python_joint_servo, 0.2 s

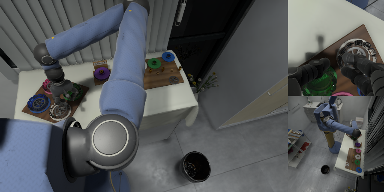R joints 94 17 -108 128 -70 -7 82, 492 46 1017, -3 7 -100, -44 89 7, 23, tips 0 -24 177, 15 22 178, -15 22 178. Torso joints 859. Base. Camera -48 -267 1908, 50 -14 -86, -15 -99 7
arm.servo_j([1.649, 0.303, -1.886, 2.233, -1.224, -0.119, 1.432])
arm.gripper.move(0.023)
arm.move_thumb(0.000, -0.024, 0.177)
arm.move_index(0.015, 0.022, 0.178)
arm.move_middle(-0.015, 0.022, 0.178)
torso.move(0.859)
base.move(0.000, 0.000, 0.000)

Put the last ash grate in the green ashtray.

arm.servo_j([1.660, 0.441, -1.911, 2.273, -1.223, -0.121, 1.365])
arm.move_index(0.015, 0.022, 0.179)
arm.move_middle(-0.015, 0.021, 0.178)
torso.move(0.857)
